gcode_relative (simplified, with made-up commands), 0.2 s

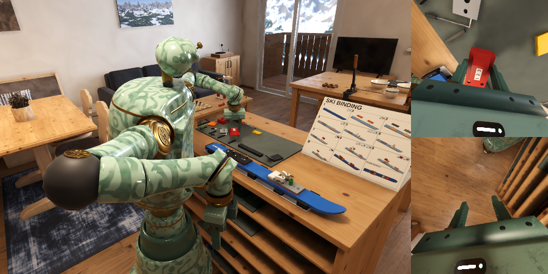R 282 -371 129, 0 0 -100, 17 98 0, 54. L 312 427 69, -1 0 -100, 99 10 -1, 49. Base. Camera 321 -848 653, -12 89 -44, 99 11 -4

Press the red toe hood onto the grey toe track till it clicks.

T2 G91 G1 X3.2 Y-5.3 Z29.3 A0.0 B-0.2 C0.5 S39.1
